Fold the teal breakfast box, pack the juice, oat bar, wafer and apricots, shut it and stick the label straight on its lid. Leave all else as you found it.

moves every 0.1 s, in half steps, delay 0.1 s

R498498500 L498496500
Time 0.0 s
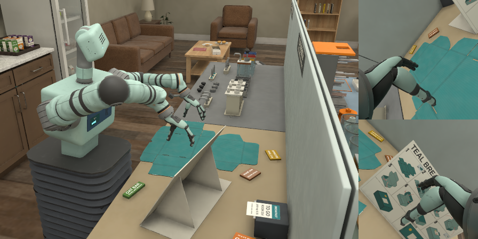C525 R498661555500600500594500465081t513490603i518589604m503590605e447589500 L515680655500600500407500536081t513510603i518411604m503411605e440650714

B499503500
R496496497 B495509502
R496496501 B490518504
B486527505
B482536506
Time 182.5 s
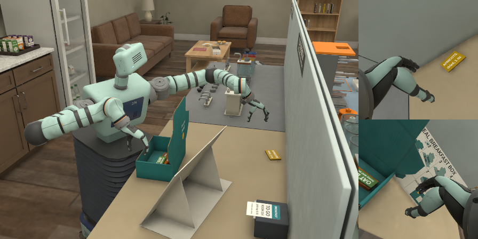C525 R456671553500600500594500465052t512507605i518572605m504572605e364644540 L595681647500600500400500494075t513505605i518417605m503417606e542643715

L538550439t500495501i500504501m500501500
L545560430t500499500i500501500m500501500
L546564426t500496500i500503500
L543564432500500498500t500491501i499505501m500503500
L534564453t500501500i500499500m500501500
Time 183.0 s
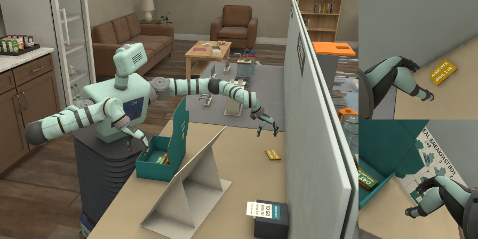C525 R456671553500600500594500465052t512507605i518572605m504572605e364644540 L606696630499600500400499494070t513502605i518420606m503418606e546654695

L522562473
L514554490m500499500
L506546499t500503499
L502536500
L498530500t500499500i500502500m500502500
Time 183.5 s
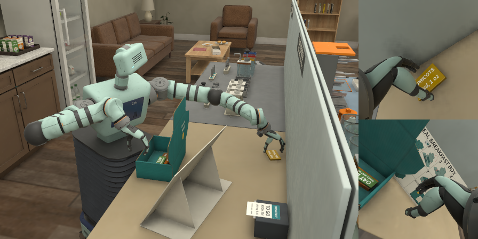C525 R456671553500600500594500465052t512507605i518572605m504572605e364644540 L612712623499600500400499494071t513502605i518419606m503419606e544663683

L498514502t500495500i500504500m500504500
L495504503m500505500
Lt500496500i500504500
Lt500496500i500504500
Lt500495500m500505501
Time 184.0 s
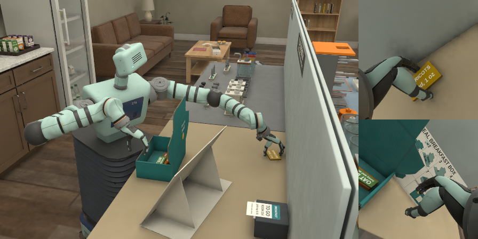C525 R456671553500600500594500465052t512507605i518572605m504572605e364644540 L612716623501600500400501494063t513498605i518424606m503421605e544665682

Li500504500m500505501
Lt500495500i500504500m500505500
Lt500495500i500504500
Lt500495500i500504500m500505500
Lt500495500m500505500
Lt500495500i500505500m500505500
Lt500495500m500505500
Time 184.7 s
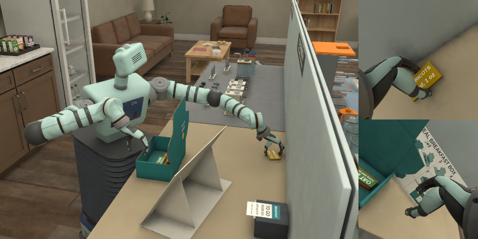C525 R456671553500600500594500465052t512507605i518572605m504572605e364644540 L612716623500600500400500494055t513494604i518428605m503426605e544665682

Lt500499500m500505500
Lt500495500i500502500m500501500
Lt501488500i500507500m500503500
Lt501481498i500511499m500505499
Lt501480498i499512499
L500500502i499512499m500507500
L498478502t501481498
L493450503i500512499
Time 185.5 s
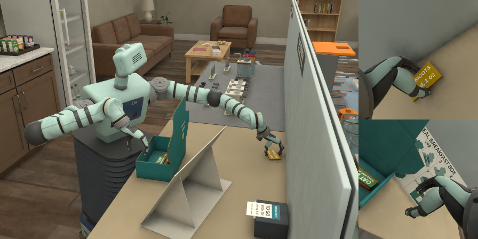C525 R456671553500600500594500465052t512507605i518572605m504572605e364644540 L612716622500600500400500494050t513492604i517429605m503429605e544665682

L478422509500502500500e505460521
L458408512500506500500
L435414514500514500500
L420432518500524502500
L412442521500532502500
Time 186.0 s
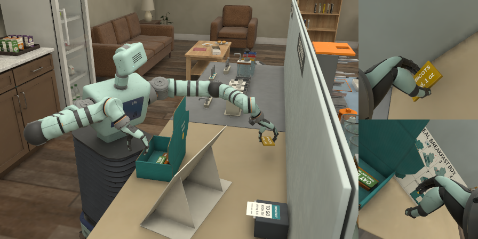C525 R456671553500600500594500465052t512507605i518572605m504572605e364644540 L601696625501600500400501502050t513492605i518429605m503429606e546655692

L406448520502536502500
L404450519501536504500
L404450519501536504500
L404450519500536502500
L404450519500536502500
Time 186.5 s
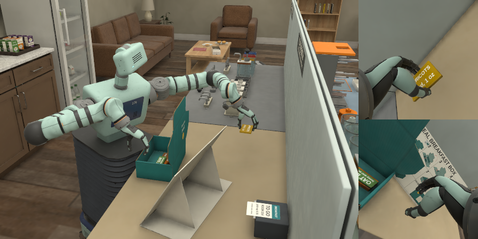C525 R456671553500600500594500465052t512507605i518572605m504572605e364644540 L576682630501600500406501535050t513492605i518429605m503429606e543646712

L404450519501538504500
L406450520501536504500
L418456518502530502500
L435466512502526502500
L463480506
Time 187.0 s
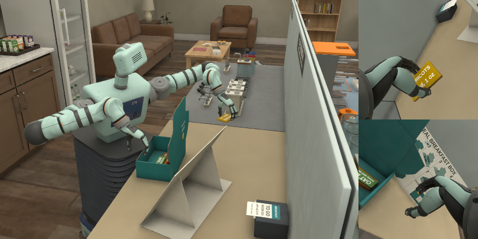C525 R456671553500600500594500465052t512507605i518572605m504572605e364644540 L552671636501600500422501562050t513492605i518429605m503429606e537638724

L487490504500504502500
L498496502500502502500
hold
hold
hold
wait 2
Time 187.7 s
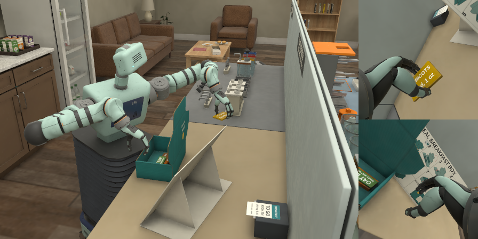C525 R456671553500600500594500465052t512507605i518572605m504572605e364644540 L549669636500600500425500566050t513492605i518429605m503429606e536636726

Lm501507498
hold
hold
R498492502 L497492504
R495480503e499484504 L497480504e498486498
R495466503e497468508 L495464503498500500500e498474500
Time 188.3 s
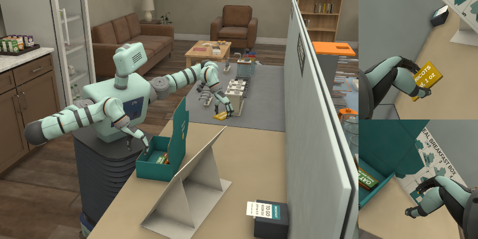C525 R456670553500600500594500465052t512507605i518572605m504572605e364644540 L549669636500600500425500566050t513492605i518430605m504429605e536636726

R495454503498500498500e496456510 L495452505e498466500
R495448505e496448512 L495448505e496458497
R497444504e500450510 L498442502500500498500e499460494
R500446500e503452509 L500444498e499462492
R500456498e501456508 L500456498e498460498
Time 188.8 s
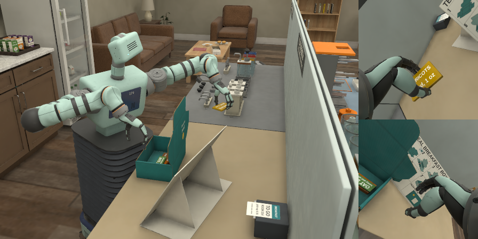C525 R455658554501600499594498465052t512507605i518572605m504572605e363631543 L549656637501600500425501566050t513492605i518430605m504429605e534626726

R498456500e501458508 L498458502e496462497
R498458502e499458508 L498458502e496464497
R498464502e501464506 L498462502e498466498
R498460502e501462506 L498460500e498466498
R500456500e501458508 L500456500e497462495
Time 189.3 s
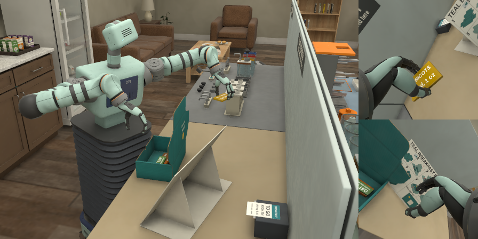C525 R455647554501600499594499465052t512507605i518572605m504572605e362619546 L549645637501600500425501566050t513492605i518430605m504429605e533615726

R500458500e503458509 L500458500e497462495
R498458500500500500500e501456508 L498458500e497460495
R498458500e501456508 L498458500e497460495
R500464500e503460507 L498464500500500500500e497462495
R500478500e503470505 L500476500e499472496
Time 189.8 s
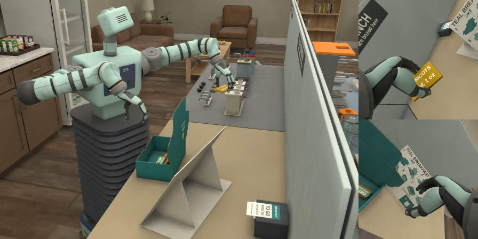C525 R455635554501600499594499465052t512507605i518572605m504572605e361606548 L549633636501600500425501566050t513492605i518430605m504429605e532603726

R500490500500500500500e502482502 Lt502481497m500507499e501490496
Re502496500
L500496500500500500500
R498494502500500500500
hold
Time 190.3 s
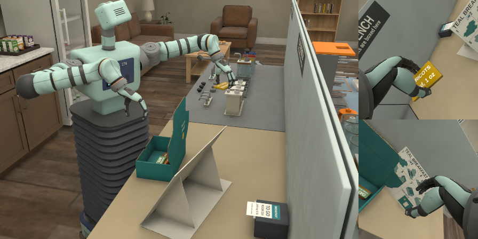C525 R456633553501600500594499465052t512507605i518572605m504572605e361602549 L549631636500600500425500566050t513492604i518429605m504429605e531600725

L497494504500500500500
B500496504
B499487512
B497475523
B496464534
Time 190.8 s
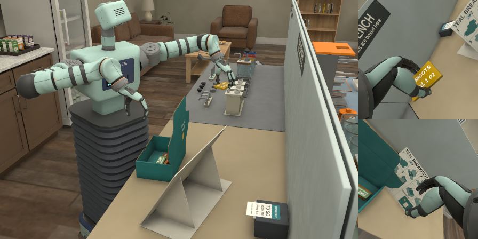C525 R457632554500600499594500467052t512507605i518572605m504572605e361602547 L549631638500600500423500564050t513492604i518429605m504429605e528600726

R485498492 B496454543
B496446551
B496440556
B496437559
B496437559
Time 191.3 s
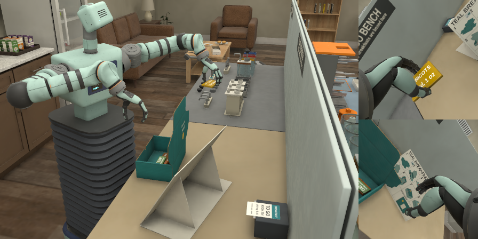C525 R456632545501600500599499484052t512507605i518572605m504572605e364602523 L532630644500600500414500550050t513492604i518429605m504429605e498600728

B496438558
B496442554
B496449548
B497457540
B497467530
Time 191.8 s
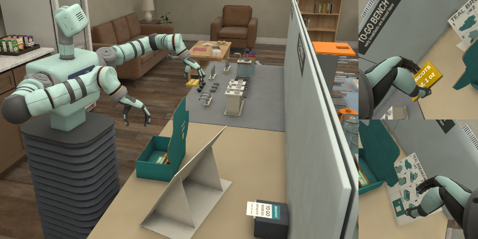C525 R459633535501600500600499505052t512507605i518572605m504572605e374602495 L513630648500600501405500531050t513492604i518429605m504429605e462600723

L503500509 B498479519
B499491509
hold
hold
hold
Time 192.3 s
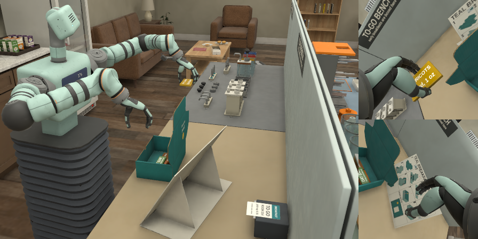C525 R460633532500600500599500511052t512507605i518572605m504572605e379602487 L507631649500600500403500525050t513492604i518429605m504429605e450600721

hold
hold
Le507512497
Le511540494
Le521566485
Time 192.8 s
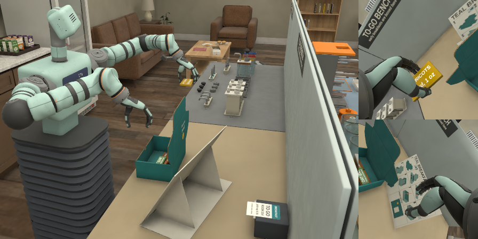C525 R460632532501600500599499511052t512507605i518572605m504572605e378602486 L507630649500600500403500525050t513492604i518429605m504429605e451600720

Le521580481
Le523584471
Le522584463
Le522584453
Le519582442
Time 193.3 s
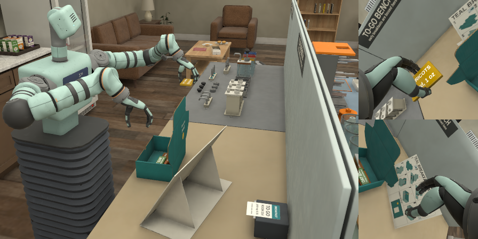C525 R460632533500600500599500511052t512507605i518572605m504572605e378602487 L507630649500600500403500525050t513492604i518429605m504429605e456621715

Lt500481498e516578434
Le513560441
hold
hold
hold
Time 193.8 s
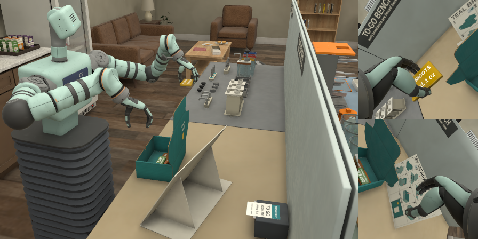C525 R460633533500600500599500511052t512507605i518572605m504572605e378602487 L507631649500600500403500525050t513492605i518430605m504429605e459638702

hold
R507504509496480497500 L476518486e492506511
R515514519493458495500 L454544473e483516518
R523520524489444494500t500501500i500499500 L441562462e480532509
R526522526487434494500t501500500i499500500 L432572455500502500500e480546499
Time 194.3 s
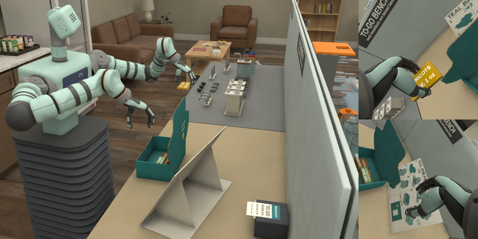C525 R462634535502600497596499527052t512507605i518572605m504572605e380604487 L502636646500600500403500525050t513492605i518430605m504429605e457639705

R526524528487430492500t500505500i500497500m500498500 L435580451e480556487
R526524528487430490500t500502500i500498500 L443582449e478562474
R526524528487432490500t500505500i500496500m500498500 L456586445e474570461
R526524528490432488500t500499500i500500499 L469590440e469574453
R526524528492430487500t500499500i500500499 L479594438e469568453
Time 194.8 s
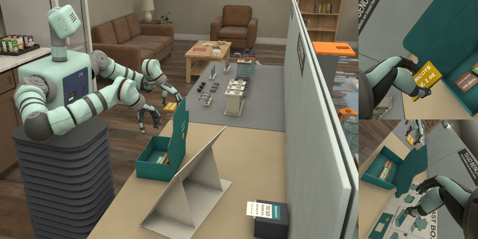C525 R471641542514599490561500580047t513510605i518569605m504570606e391615491 L487659632501600501403500525050t513492605i518430605m504429605e451654700

R526524526492430487500t500499500i500501500m500499500 L488594437
R524524526494430485500i500500501 L491596444
R524522526497432483500 L491600456
R526522526499432484500t500505500i500496500m500498500 L494606475
R526522526498432486500t500501500i500498500m500499500 L498608490
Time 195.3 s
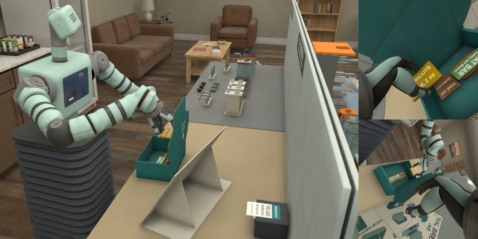C525 R479649549531595500498501600047t513510605i518569606m504569606e404625500 L483686616500600501403500525050t513492605i518430605m504429605e442669690

R523520524498440486500t500505500i500497500m500498500 L500596500
R517516519498452488500t500499500i500501500m499500500 L499578504e488504514
R508506511497474493500i500501500 L499554504
R501500504498492498500 L500534502t501485498i500509499m500505499
L498514502t500495500i500503500m500502500
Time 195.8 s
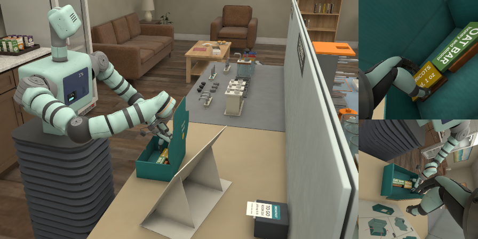C525 R485654555537592516451504587043t513512605i518567605m503567606e414627512 L483710615500600501403500526050t513492605i518430605m504429605e437672692

Rm501500500 Lt500501500i500499500m500499500
Lt500501500i500499500m500499500
L500498500t500501500i500498500m500498500
Lt500502500i500498500m500497500
Lt500506500i500494500m500494500
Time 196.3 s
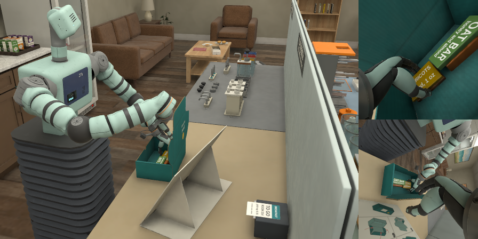C525 R485654555537591516451505587044t513511605i518568605m504568606e415627512 L483713615500600500403500526055t513494605i518427605m504427605e436673692

Lt500508500i500493500m500494500
Lt500506500
Lt500502500
L498492502i499499500
L498468502
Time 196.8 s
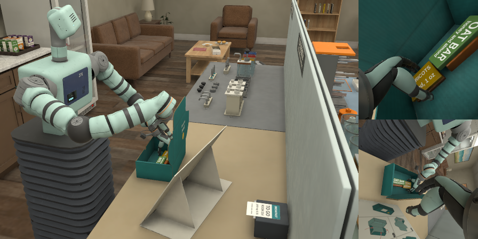C525 R485654555537591516451505587044t513511605i518568605m504568606e415627512 L483713615500600500403500526068t513501605i518420605m504421605e436673692

L498442500
L500416500
L498400500e526484488
L498408500
L500424502500504500500
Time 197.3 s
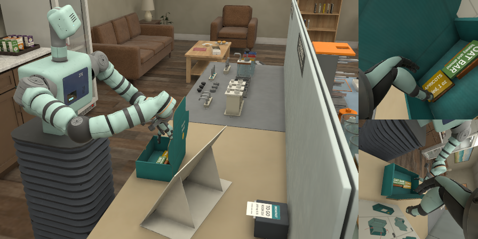C525 R485654555537591516451505587044t513511605i518568605m504568606e415627512 L483693615501600500403501526068t513501605i517420605m504421605e440671691

L500444510503518496500t500496500i500503500m500502500
L501460520505536493500t500498500i500502500
L504462529505550493500t500497500i500502500
L507458535505560491500t500491500i500506500m500504500
L506456537506564489500t500498500i500502500m500501500
